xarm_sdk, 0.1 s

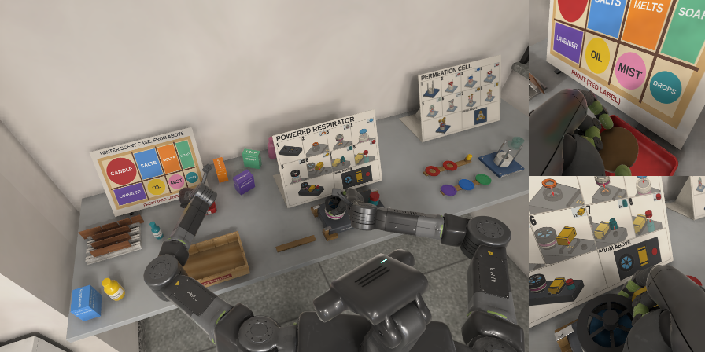R 565 25 103, 29 48 -83, 89 -45 5, 48, tips 16 3 124, 16 87 123, 6 45 63, -11 43 56, -22 42 51. L 605 567 62, 48 -6 -88, -13 -99 0, 29, tips 16 -17 107, 16 -77 108, 6 -45 65, -10 -42 59, -22 -41 53. Base. Camera -163 139 1053, 66 13 -74, 10 -99 -8
right.set_servo_cartesian([565.0, 25.1, 102.7, 176.7, -33.9, 65.0])
right.set_gripper_position(427)
right.move_thumb(15.6, 2.8, 124.2)
right.move_index(15.5, 87.2, 122.5)
right.move_middle(6.4, 44.7, 62.6)
right.move_ring(-10.5, 42.8, 55.9)
right.move_little(-21.9, 41.6, 51.3)
left.set_servo_cartesian([604.8, 567.1, 62.2, -180.0, -28.8, -7.4])
left.set_gripper_position(256)
left.move_thumb(15.8, -16.9, 107.3)
left.move_index(15.9, -77.1, 107.9)
left.move_middle(6.4, -44.6, 65.5)
left.move_ring(-10.4, -41.6, 58.5)
left.move_little(-21.8, -41.3, 52.8)
base.move(0.0, 0.0, 0.0)

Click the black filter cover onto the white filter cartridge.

right.set_servo_cartesian([565.4, 25.0, 97.5, 179.9, -34.0, 63.2])
right.set_gripper_position(293)
right.move_thumb(17.4, 27.1, 123.1)
right.move_index(17.3, 65.9, 119.7)
right.move_middle(6.4, 44.7, 62.5)
right.move_ring(-10.8, 43.1, 55.4)
right.move_little(-21.4, 41.5, 51.4)
left.set_servo_cartesian([605.1, 567.0, 62.2, -180.0, -28.8, -7.4])
left.set_gripper_position(119)
left.move_thumb(16.1, -21.9, 106.3)
left.move_index(16.1, -72.1, 106.8)
left.move_middle(6.4, -44.7, 65.5)
left.move_ring(-10.6, -41.8, 58.4)
left.move_little(-21.0, -40.4, 53.5)
base.move(-0.1, -0.2, 0.0)
